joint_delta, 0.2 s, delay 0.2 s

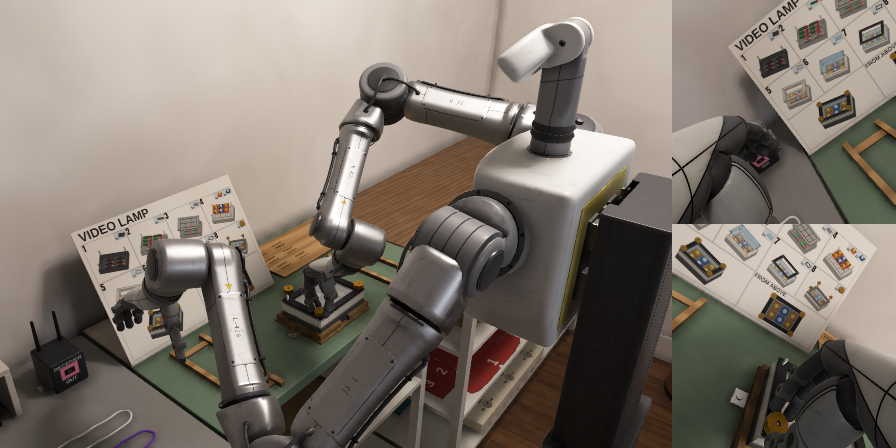R joints 105 9 -106 105 -118 77 -43, 460 90 79, 2 0 -100, 98 -18 2, 19, tips 16 33 135, 26 68 136, 7 68 136, -11 43 71. L joints 9 46 6 128 42 -93 25, 541 439 162, 0 -1 -100, -100 0 0, 104, tips 7 24 126, 25 -126 126, 7 -126 127, -11 -127 123. Torso joints 794. Base. Camera -246 914 830, 56 -70 -45, -78 -63 1

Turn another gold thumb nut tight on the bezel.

R496495500492505507508481t503532487i497483493m499485493r500500497 Lt500499500m500501500r500500500 B500500500
